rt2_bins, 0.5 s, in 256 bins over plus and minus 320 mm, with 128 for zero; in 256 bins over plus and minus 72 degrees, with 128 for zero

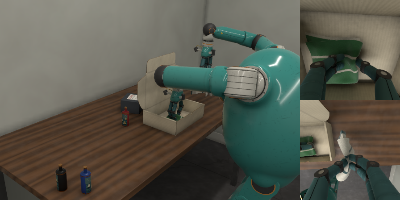R 417 -323 223, 0 0 -100, -3 -100 0, 0, tips 0 -13 146, 12 4 147, -12 3 147. L 444 -74 30, -1 0 -100, -3 -100 0, 26, tips 0 22 145, 12 -21 147, -12 -21 147. Base. Camera -263 1205 704, 52 -76 -38, -82 -58 3

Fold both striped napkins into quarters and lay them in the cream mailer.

0 129 138 128 128 128 128 255 128 128 128 128 128 128 128 128 128 126 138 161 128 128 128 201 128 128 128 128 128 128 128 128 128 128 128 128
